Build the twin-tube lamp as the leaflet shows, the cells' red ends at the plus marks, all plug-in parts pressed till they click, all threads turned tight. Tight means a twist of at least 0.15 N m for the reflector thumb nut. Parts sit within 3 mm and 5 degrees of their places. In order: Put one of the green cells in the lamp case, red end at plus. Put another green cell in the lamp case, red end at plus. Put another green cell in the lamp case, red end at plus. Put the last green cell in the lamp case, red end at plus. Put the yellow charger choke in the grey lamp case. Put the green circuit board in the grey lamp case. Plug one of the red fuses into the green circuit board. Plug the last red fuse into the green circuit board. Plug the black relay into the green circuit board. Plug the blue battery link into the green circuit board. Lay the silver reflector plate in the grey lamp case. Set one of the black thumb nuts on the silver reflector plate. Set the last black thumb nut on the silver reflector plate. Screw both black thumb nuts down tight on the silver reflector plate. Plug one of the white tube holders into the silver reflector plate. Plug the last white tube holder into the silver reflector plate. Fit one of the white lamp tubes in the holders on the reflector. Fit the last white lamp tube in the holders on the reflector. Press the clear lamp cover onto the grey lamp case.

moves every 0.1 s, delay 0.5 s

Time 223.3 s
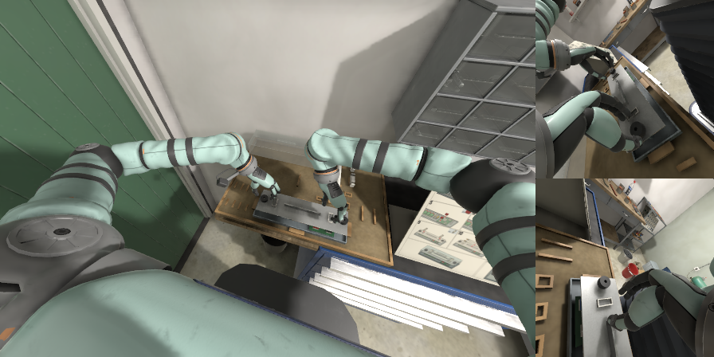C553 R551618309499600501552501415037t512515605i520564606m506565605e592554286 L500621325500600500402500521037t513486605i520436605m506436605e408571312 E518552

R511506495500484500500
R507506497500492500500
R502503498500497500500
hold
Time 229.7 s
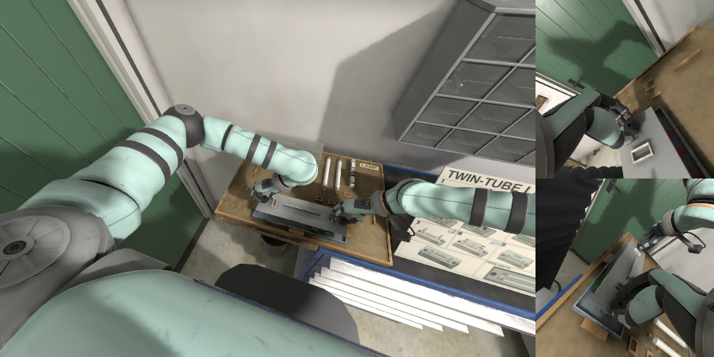C553 R561626305499600499409500541016t512525604i520554605m505553605e627545253 L499626325500600499599500490016t513475604i520445605m504447605e456557328 E518552

Rt500499500i500501500m500501500 Lt500501500i500499500m500499500
Rt500499500i500501500 L500498499501499500500t500501500i500499500m500499500
R500499498501496499500t500499500i500502500m500502500 L500498499501495500500t500502500i500498500m500498500
R500499499500479499500t500498500i500502500m500502500 L499498499500478500500t500502500i500498500m500498500
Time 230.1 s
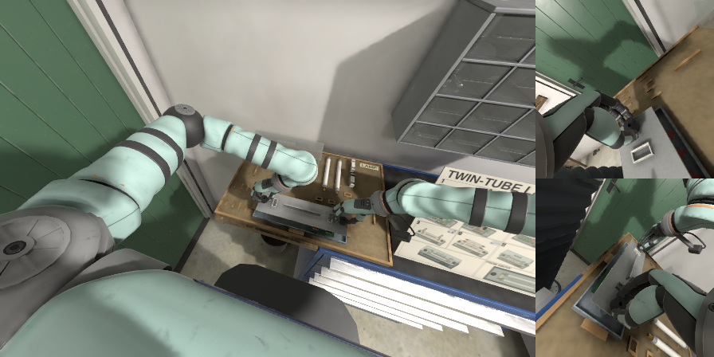C553 R561626305499600499409500540017t512525604i520554605m505553605e627545253 L499626325500600499599500490017t513475604i520445605m504447605e456557328 E518552

R499499499500461500500t500495500i500505500m500505500 L499499499500460500500t500505500i500496500m500495500
R499499499500452501500m500505500 L499499500500453500500
R499498500500449500500t501497500m501505500 L499499500500451499500m501497500
R498498500500449500500t501498500m501502500 L499499500500451499500
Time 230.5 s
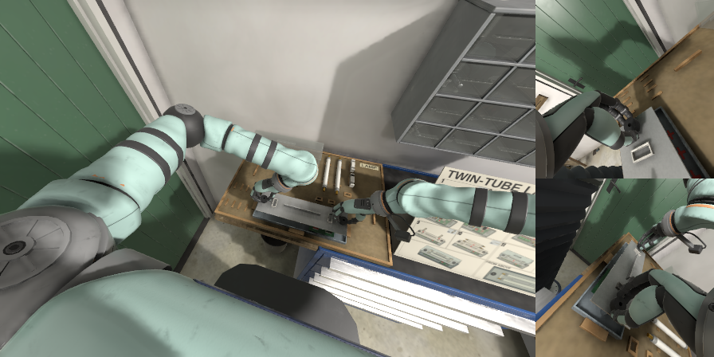C553 R561626305500600500408500538021t512523604i520557605m505555605e627545253 L500625325500600500600500493021t512477604i521443605m504444605e456557328 E518552

R497498500500449499500e471503535 L497499500500451500500t500501501m501499500
R497498499500449499500m500499500 L497499499500451500500
R498498499500449499500 L498498498500451499500
R499498499500448498500 L499498498500451499500
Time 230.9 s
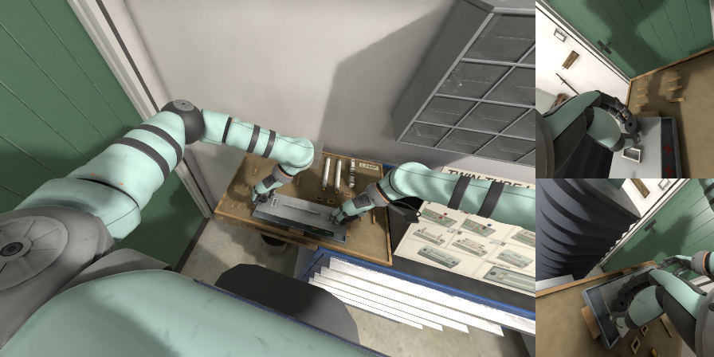C553 R561626305500600500404500471030t512519604i520561605m505561605e622554261 L499625325500600500582500557029t512481604i521439605m505440605e454555329 E518552

R500499499501448498500e470495524 L499499499500451499500
R500499499501449499500 L499499499500451499500
R500498499501449499500 L499499498500451500500e462498490
R501498499501449498500 L499498498500451499500
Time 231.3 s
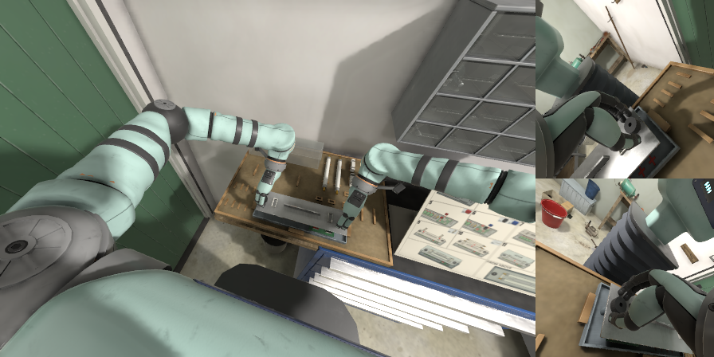C553 R561625305498600500452499412031t513518604i520562605m505561605e611554273 L500625324500600500521500598031t512482605i521439605m506439605e443556328 E518552

R501499499501448498500 L499498498500451499500
R501499499501448499500 L500499498500451499500e474485490
R501499499501452499500 L500499498501455499500
R501499499501471499500 L501498497501473499500
